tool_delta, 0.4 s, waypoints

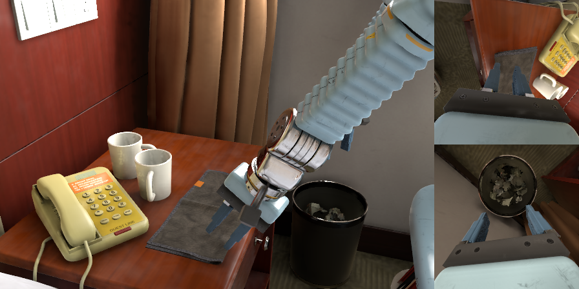R 354 567 1119, 1 100 0, -81 1 -59, 80. L 14 447 573, -46 87 19, -75 -50 44, 29. Camera 1007, 0 44 90, 100 -1 0

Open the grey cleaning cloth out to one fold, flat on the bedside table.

R500500500 L491503419514500501541
